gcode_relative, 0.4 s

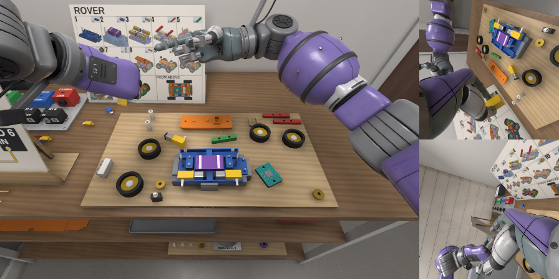R 542 64 1093, -71 67 20, 58 73 -35, 52, tips 15 1 124, 15 92 125, 7 44 75, -10 41 66. L 517 184 1007, 69 30 -66, -15 95 28, 4, tips 15 -34 124, 15 -62 125, 6 -44 63, -10 -43 56. Base. Head 0 50. Camera 179 0 1254, 64 0 -77, 0 -100 0

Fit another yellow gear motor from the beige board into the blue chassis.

T1 G91 G1 X0.0 Y0.0 Z0.0 A0.0 B0.0 C0.0 S51.3
T2 G91 G1 X-1.9 Y-2.9 Z9.2 A2.4 B-1.7 C-5.3 S0.0
